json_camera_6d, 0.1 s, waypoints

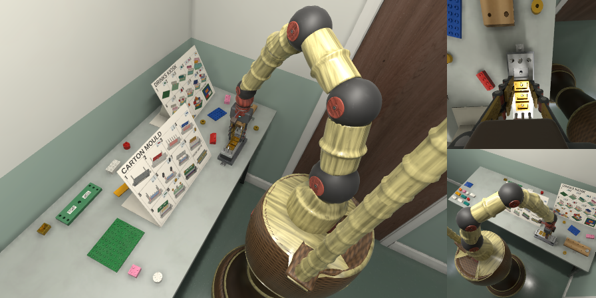R 63 -62 1272, -11 65 75, 89 40 -22, 35. Base. Camera 993, 11 -65 -75
{"arm": {"position": [0.063, -0.062, 1.272], "rotation": [0.439, -0.647, 0.624, 0.892, 0.396, -0.216], "gripper": 0.035}, "base": [0.000, 0.000, 0.000]}

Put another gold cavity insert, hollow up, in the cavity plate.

{"arm": {"position": [0.063, -0.061, 1.272], "rotation": [0.438, -0.645, 0.626, 0.892, 0.397, -0.216], "gripper": 0.047}, "base": [0.000, 0.000, 0.000]}
